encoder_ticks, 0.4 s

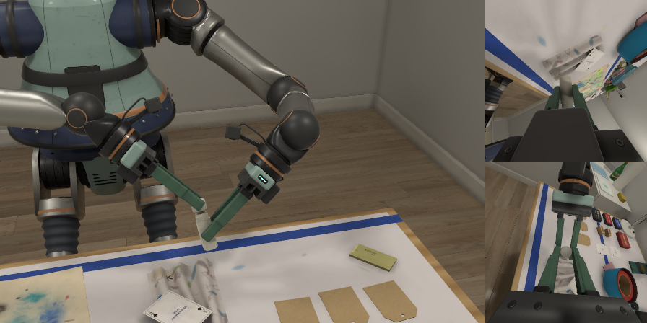R joints 87 8 -94 83 -104 35 -14, 508 178 140, 31 71 -63, 92 -7 38, 24. L joints 45 44 -34 81 97 -78 93, 529 194 90, 17 -73 -66, 93 -11 35, 24. Torso joints 261. Camera 1227 93 623, -85 19 -49, 23 97 -1
3037,2138,977,2989,862,2448,1888,24,2565,2544,1664,2970,3147,1159,3107,24,261

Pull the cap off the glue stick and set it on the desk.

3053,2149,985,3014,863,2464,1905,0,2565,2544,1664,2970,3147,1159,3108,0,261
